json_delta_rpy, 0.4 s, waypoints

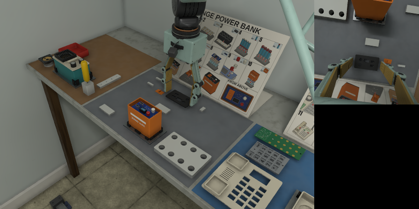R 745 -538 34, 0 0 -100, 100 1 0, 112. Camera 261 115 643, 52 -57 -64, -73 -69 1

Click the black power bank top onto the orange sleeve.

{"arm": {"position": {"x": -0.4, "y": 0.5, "z": -8.2}, "rotation": {"roll": 0.0, "pitch": -0.1, "yaw": 0.0}}}
